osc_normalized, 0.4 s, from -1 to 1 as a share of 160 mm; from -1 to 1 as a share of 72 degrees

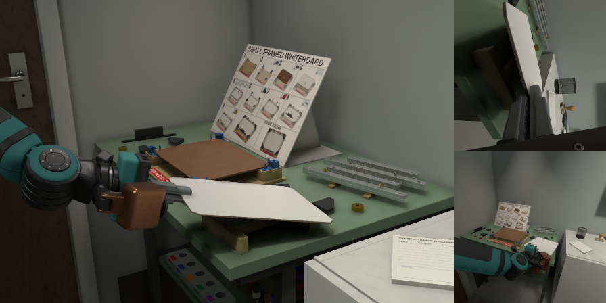R 463 -343 893, 92 -25 -30, 29 -7 95, 3. Base. Camera 58 -1116 1258, 52 80 -32, 83 -56 -5

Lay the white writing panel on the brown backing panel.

[0.002, 0.002, 0.013, -0.001, -0.003, 0.000, 1.00, 0.000, 0.000, 0.000]
